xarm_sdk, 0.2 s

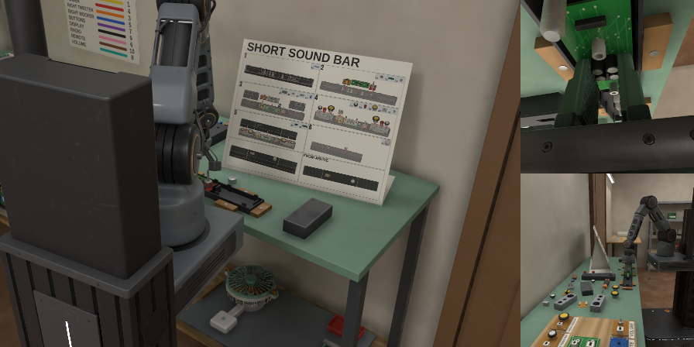R 399 187 36, 6 33 -94, -98 18 0, 21. Base. Camera -670 -526 695, 81 37 -46, 43 -90 4
arm.set_servo_cartesian([399.2, 187.5, 35.9, 179.8, 19.4, -100.5])
arm.set_gripper_position(186)
base.move(0.0, 0.0, 0.0)

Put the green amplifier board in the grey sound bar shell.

arm.set_servo_cartesian([399.1, 187.0, 29.7, 179.8, 19.4, -100.5])
arm.set_gripper_position(0)
